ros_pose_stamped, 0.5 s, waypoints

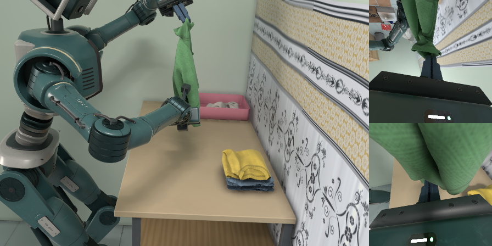R 449 -40 158, 19 83 -52, 98 -13 15, 3. L 430 -34 497, 38 -76 -52, 90 16 42, 3. Base. Camera 342 -1284 646, 8 93 -37, 100 -6 6
right_pose: {position: {x: 0.4491, y: -0.0399, z: 0.1583}, orientation: {x: -0.630, y: -0.602, z: -0.409, w: 0.272}}
right_gripper: {position: 0.0027}
left_pose: {position: {x: 0.4303, y: -0.0337, z: 0.4970}, orientation: {x: 0.633, y: 0.601, z: -0.145, w: 0.466}}
left_gripper: {position: 0.0026}
base: {forward: 0.0000, left: 0.0000, turn_left: 0.000}

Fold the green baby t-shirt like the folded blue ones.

right_pose: {position: {x: 0.4488, y: -0.0397, z: 0.1584}, orientation: {x: -0.630, y: -0.602, z: -0.408, w: 0.271}}
right_gripper: {position: 0.0000}
left_pose: {position: {x: 0.4302, y: -0.0332, z: 0.4972}, orientation: {x: 0.633, y: 0.601, z: -0.145, w: 0.466}}
left_gripper: {position: 0.0057}
base: {forward: 0.0009, left: 0.0638, turn_left: 0.001}
